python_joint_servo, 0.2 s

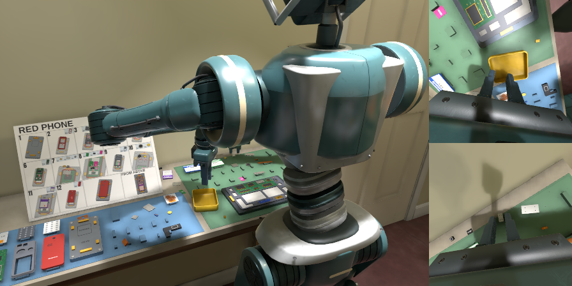R joints 67 11 -98 67 -139 68 91, 585 -71 33, 47 -17 -87, -33 -94 1, 20. L joints 65 44 -93 119 64 -81 -51, 345 144 82, 0 0 -100, -79 62 0, 25. Torso joints 474. Base. Camera -518 461 656, 84 -34 -44, -37 -93 0
right.servo_j([1.162, 0.194, -1.710, 1.161, -2.428, 1.182, 1.589])
right.gripper.move(0.020)
left.servo_j([1.127, 0.765, -1.623, 2.075, 1.114, -1.417, -0.884])
left.gripper.move(0.025)
torso.move(0.474)
base.move(0.000, 0.000, 0.000)

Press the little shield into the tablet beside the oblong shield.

right.servo_j([1.141, 0.166, -1.710, 1.083, -2.431, 1.148, 1.579])
